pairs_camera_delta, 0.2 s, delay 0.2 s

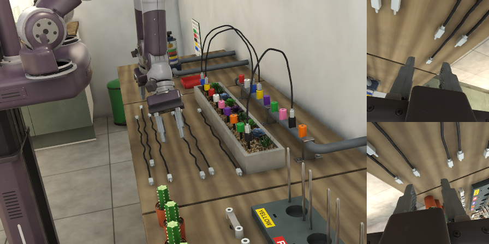R -29 39 1219, 21 96 -17, 97 -23 -11, 42. L -127 -107 1630, -5 64 77, -91 29 -30, 42. Base. Camera 589, -12 -92 -37

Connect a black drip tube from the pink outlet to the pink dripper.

R: position x=-6 y=+12 z=-11 rotation rx=-4.0 ry=-2.6 rz=+1.0 | L: position x=-2 y=+5 z=+0 rotation rx=+3.7 ry=+1.7 rz=+2.7
